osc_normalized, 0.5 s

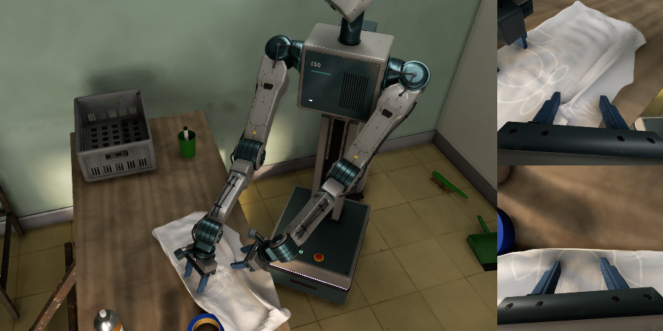R 844 -251 18, 29 -17 -94, -50 -87 0, 64. L 705 -151 17, -5 -74 -68, -100 8 -2, 63. Camera 1558 217 1298, -68 -27 -68, -37 93 0

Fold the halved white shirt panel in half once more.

[-0.007, 0.006, -0.025, -0.014, -0.002, 0.000, -0.10, -0.004, -0.001, -0.002, 0.004, -0.002, 0.000, -0.09]
